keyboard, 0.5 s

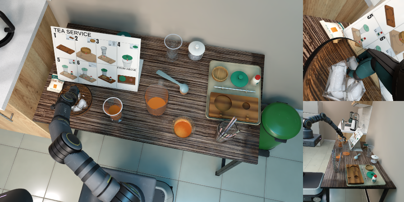R -390 1336 548, 7 100 0, -2 0 100, 4, tips 16 27 103, 15 50 104, 5 39 52. Base. Camera 1363, -1 93 37, 100 1 0

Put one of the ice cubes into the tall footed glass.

> r12 x4 middle 0 0 -1
